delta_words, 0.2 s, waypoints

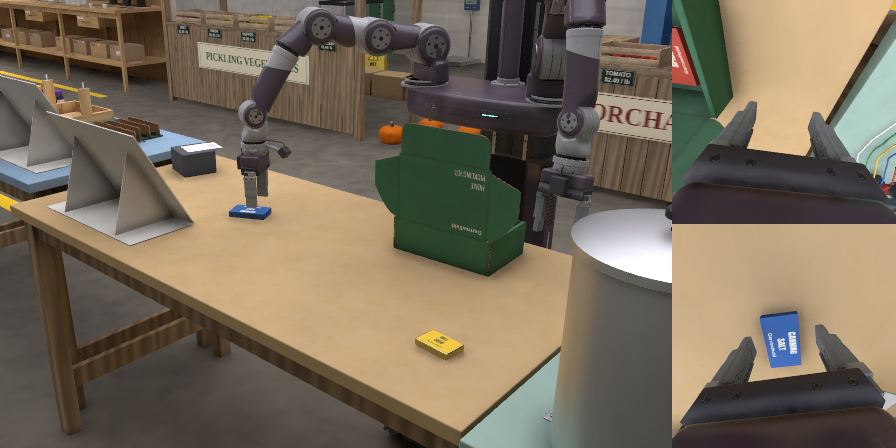R -213 608 1760, 1 100 -2, -21 -1 -98, 84. L 456 539 1344, -12 98 -13, 74 0 -67, 73. Base. Camera 662, 0 36 93, 100 0 0

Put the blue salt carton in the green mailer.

R left 21 down 5 away 8 tipaway 1 cw 4 open 1 L away 1 tipaway 0 B500500500
